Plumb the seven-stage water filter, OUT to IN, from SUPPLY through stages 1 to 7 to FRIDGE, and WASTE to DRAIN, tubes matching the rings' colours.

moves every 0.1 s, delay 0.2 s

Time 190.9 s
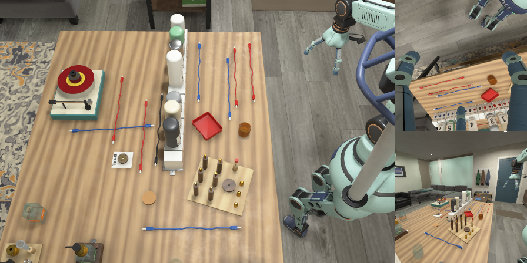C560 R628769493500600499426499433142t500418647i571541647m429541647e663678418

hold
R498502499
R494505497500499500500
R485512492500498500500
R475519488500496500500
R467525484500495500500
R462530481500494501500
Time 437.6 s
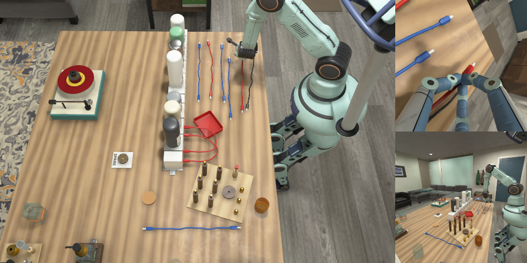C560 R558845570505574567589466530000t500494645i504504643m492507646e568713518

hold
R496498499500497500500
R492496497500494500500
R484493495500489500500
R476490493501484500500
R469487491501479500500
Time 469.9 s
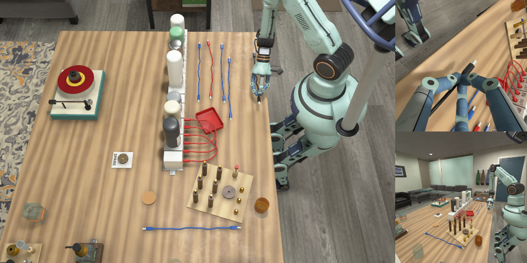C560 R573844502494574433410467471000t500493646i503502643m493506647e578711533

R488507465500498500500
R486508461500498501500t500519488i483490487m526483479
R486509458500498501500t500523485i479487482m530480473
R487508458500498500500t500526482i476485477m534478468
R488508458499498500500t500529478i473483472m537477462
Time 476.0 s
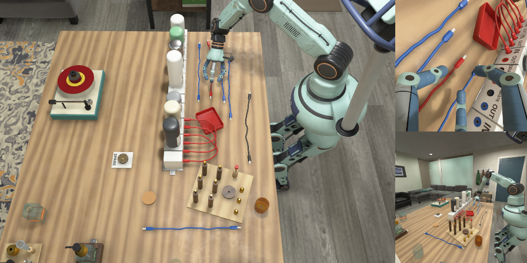C560 R518849527486574434408466481052t500466646i529517647m471517647e565730536

hold
hold
hold
R500503498500501500500t500504500i496497500m504497500
R499506495500502500500
R499510492500504500500t500504500i496497500m504497500
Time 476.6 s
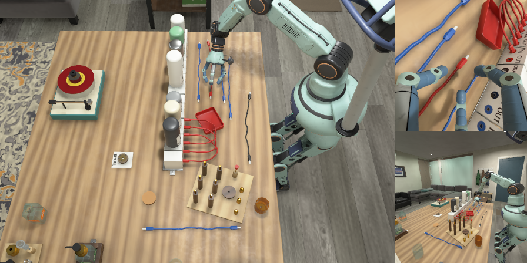C560 R518852526486574435408466482052t500466646i529517647m471517647e563732536

R499513490500505500500t500504500i495498500m505497500
R500514491t500504500i495498500m505498500
R499513494500502500500t500504500i495498500m505498500
R499510496t500504500i496497500m505497500
R500506498t500504500i496497500m505497500
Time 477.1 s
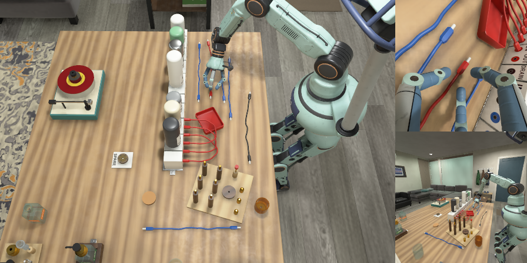C560 R517858522482574435407466487037t500473646i522513647m478513647e562735535

R500505499t500504501i496497500m505497500
R499505500t500503501i495498500m505497500
R499505500t500502501i495498500m505497500
R499505500500500500500t500502501i495498500m505497500
Rt500502502i495497500m504497500
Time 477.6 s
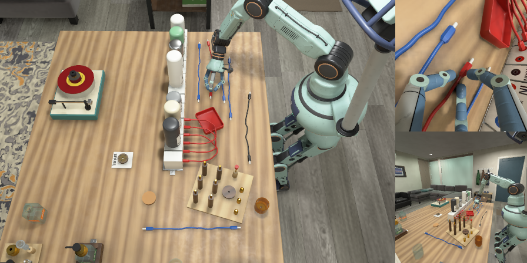C560 R517860521482574436406467488021t500482645i516510647m485509647e561737535

Rt500501502i495497500m504497500
Rt500501502i495497500m504497500
R499503499t500502502i495497500m504497500
Rt500502502i499499500m505497500
Rt500503501m505497500
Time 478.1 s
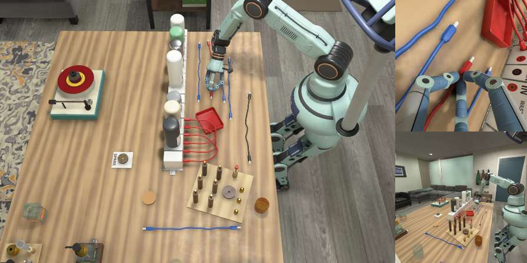C560 R517861521482574435406467488007t500488645i511506647m491506647e561737536

R499499499t500504500m506496499
R499494498t500505500m502498499
R499486498t500506499m502498498
R500478500t500507499
R501473501t500503498i498499499m505495497
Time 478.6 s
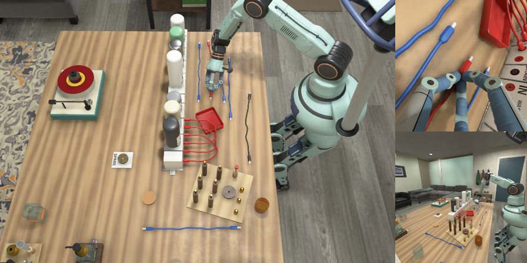C560 R517859521482574436406467488004t500491648i510506647m492506649e561736535

R500471500t500516490i480489487m523484484
R500476500t500529478i466480469m537475464
R500482500t500537468i460477454m544472446
R500490500i464478457m544472447
Ri466479459
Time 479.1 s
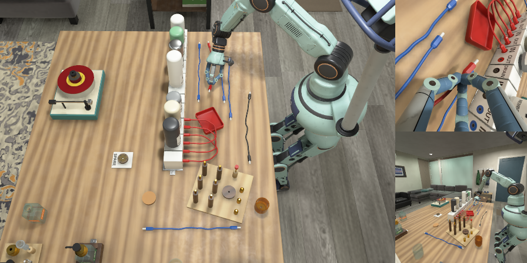C560 R517846521482574436406467488000t500494647i503503644m493506648e565726532

hold
hold
hold
Rt500524482i475484475m535477464
Rt500512491i496496495m511492491
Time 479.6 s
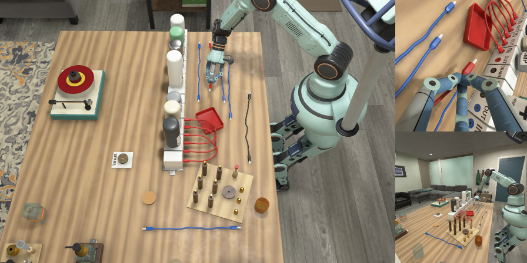C560 R517844521482574436406467488000t500494647i502502643m494506648e566724532

hold
Rm511492491
Rm513491490
Rm513490489
hold
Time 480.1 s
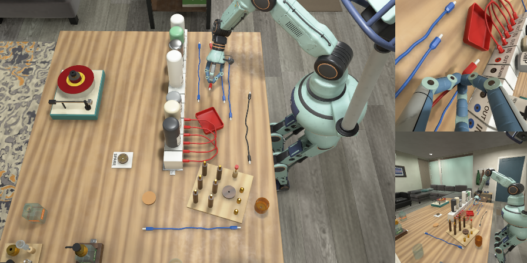C560 R517844521482574436406467488000t500493645i504503643m493507647e566724532

Rm514489489
Rm514489488
hold
hold
hold
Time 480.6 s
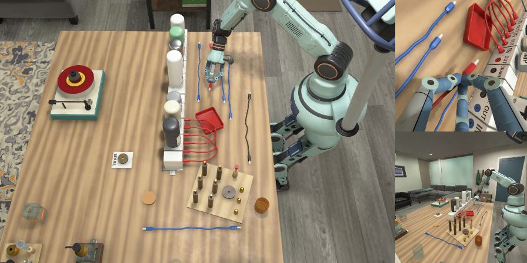C560 R517844521482574436406467488000t500494645i504504642m493507646e566724532

R503495500499500500500m515488488
R506489500498500501500
R511478500496500501500
R515467501494500502500
R520458501492501502500
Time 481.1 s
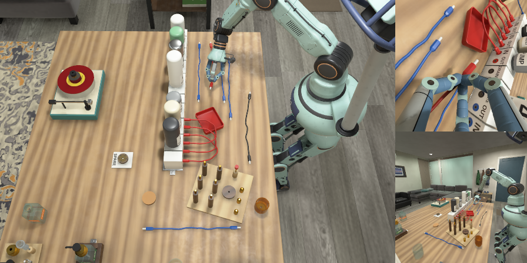C560 R519841521481573434407466489000t500494645i504504642m493507646e567723532

R522453500490501502500
R524449500490500503500
R523451501490500503500
R523451500490501502500
R524450500490501502500
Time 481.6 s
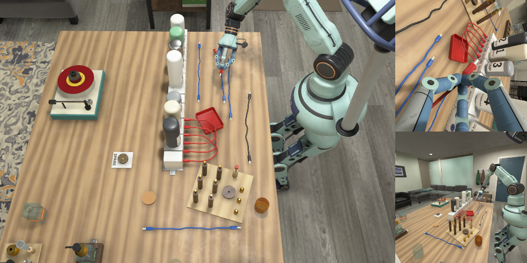C560 R530816521477561424409460496000t500494645i504504642m493507646e579709531

R524450500490500503500
R524453501490501503500
R523462502491504503500
R521472503492507502500
R508487504497508500500
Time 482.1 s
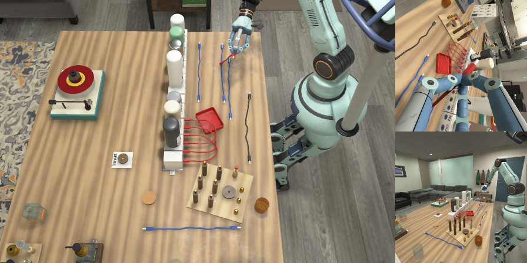C560 R542789521471545416411455507000t500494645i504504642m493507646e593696527

R492501504504508498500
R472511502511506495500
R458516500515505493500
R456519496514507493500
R462522492510510495500
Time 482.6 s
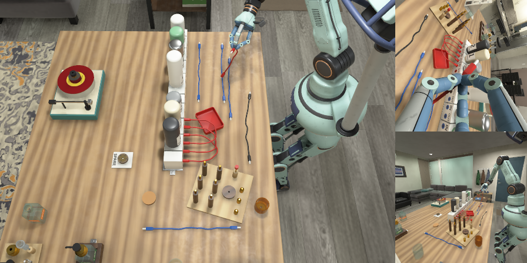C560 R538787523462552423411458516000t500494645i504504642m493507646e598692523

R470526485503515499500
R479529480498520503500
R485531477495523505500
R488532474493524506500
R489532474494524507500
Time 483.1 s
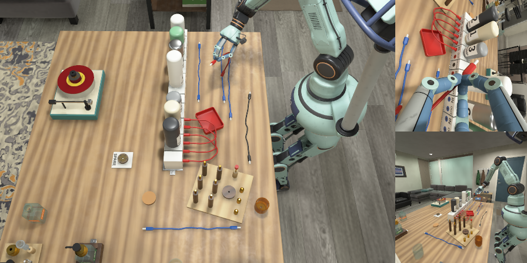C560 R521801516446559439416459535000t500494645i504504642m493507646e592693518

R489532475496524507500
R489533475498523503500
R488534474501522498500
R487533473503521492500
R487533472504520487500
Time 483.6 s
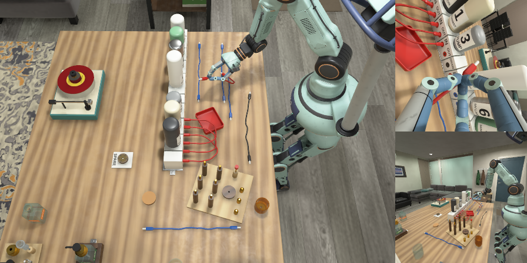C560 R514818503421549464442457569000t500494645i504504642m493507646e579701515

R486532472504519484500
R486532472503519483500
R487531474502518483500
R488530476501516484500
R490529481500512488500
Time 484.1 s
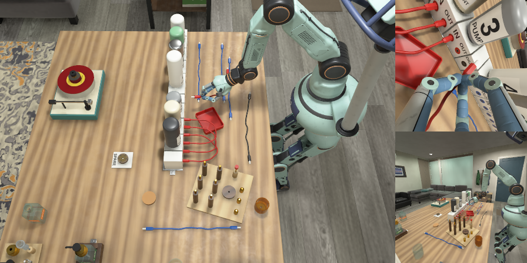C560 R506836490429570495460465584000t500494645i504504642m493507646e568706494

R492527487499508493500
R494523493
R496518497500501499500
R498512499
R500506500
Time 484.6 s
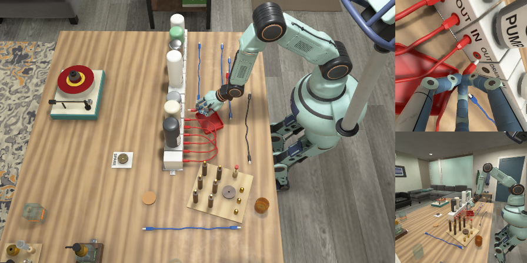C560 R502851482440580505468470590000t500494645i504504642m493507646e561714483

R500502500
hold
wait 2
R498499499
R496498499500499500500
R495497498
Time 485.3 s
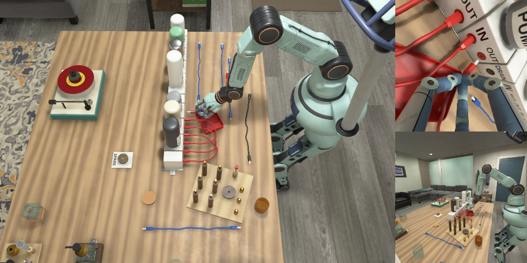C560 R502853482441580506468470590000t500494645i504504642m493507646e559717483

R495498499500499500500
R495500500
R496502502
R496503502
R496504502
